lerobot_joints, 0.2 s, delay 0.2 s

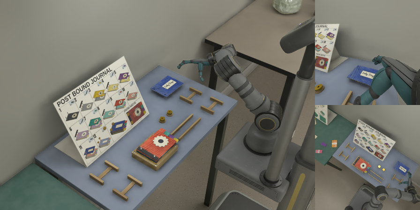R joints -20 47 -72 106 104 93 -65, 502 -91 108, 8 71 -70, 100 -3 8, 81, tips 13 -31 89, 18 109 90, 3 110 91. Torso joints 458. Base. Camera -297 1306 1264, 44 -63 -64, -80 -60 4
{"j1.pos": -19.8, "j2.pos": 47.4, "j3.pos": -71.9, "j4.pos": 105.7, "j5.pos": 103.9, "j6.pos": 93.2, "j7.pos": -64.8, "grip.pos": 100, "thumb_x.pos": 13.1, "thumb_y.pos": -30.8, "thumb_z.pos": 89.3, "index_x.pos": 17.7, "index_y.pos": 109.3, "index_z.pos": 90.2, "middle_x.pos": 3.2, "middle_y.pos": 109.9, "middle_z.pos": 91.3, "t1.pos": 457.9, "forward.pos": 0.0, "left.pos": 0.0, "turn_left.pos": 0.0}

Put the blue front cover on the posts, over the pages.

{"j1.pos": -18.9, "j2.pos": 53.4, "j3.pos": -66.0, "j4.pos": 95.0, "j5.pos": 110.1, "j6.pos": 86.8, "j7.pos": -58.5, "grip.pos": 100, "thumb_x.pos": 12.7, "thumb_y.pos": -25.6, "thumb_z.pos": 93.6, "index_x.pos": 17.6, "index_y.pos": 101.3, "index_z.pos": 97.1, "middle_x.pos": 3.3, "middle_y.pos": 102.3, "middle_z.pos": 98.1, "t1.pos": 457.9, "forward.pos": 0.0, "left.pos": 0.1, "turn_left.pos": 0.0}
